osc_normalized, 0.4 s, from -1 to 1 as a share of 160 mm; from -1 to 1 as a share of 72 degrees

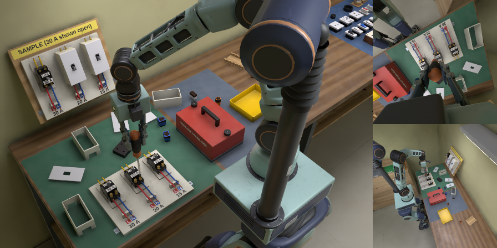R 329 276 1023, 0 0 -100, 20 98 -1, 32. Base. Camera -399 664 1920, 55 -44 -71, -62 -79 1

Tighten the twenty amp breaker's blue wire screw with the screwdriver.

[-0.001, 0.005, -0.009, 0.001, 0.001, 0.005, 1.00, 0.000, 0.000, 0.000]
